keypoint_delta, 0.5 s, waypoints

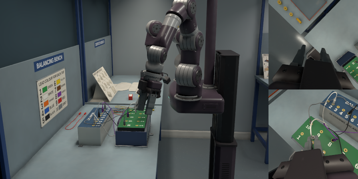R 10 501 1588, -52 76 -40, -66 -7 74, 10. L 35 357 1099, -23 97 -11, -48 -1 88, 50. Base. Camera 696, 0 24 97, 100 2 0

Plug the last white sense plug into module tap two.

R506531497496498504511503491 L499500501501500499501500499 B500500500
